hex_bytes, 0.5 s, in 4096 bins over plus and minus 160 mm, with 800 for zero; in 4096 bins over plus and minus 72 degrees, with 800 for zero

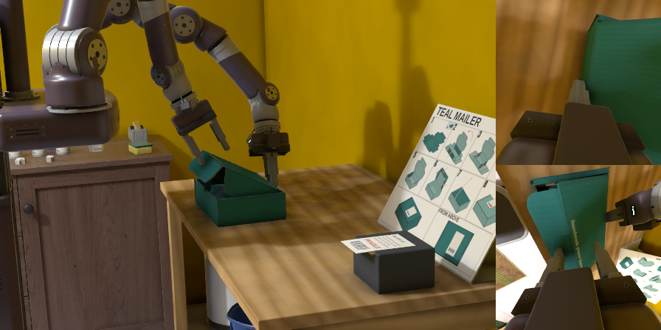R -100 390 1954, 44 90 -1, 86 -42 28, 58. L 43 480 2001, 6 91 -41, -96 -6 -27, 0. Base. Camera 1322, -1 21 98, 100 4 0

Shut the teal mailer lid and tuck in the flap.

81F894951800800800619800800800800800800FFF800800800
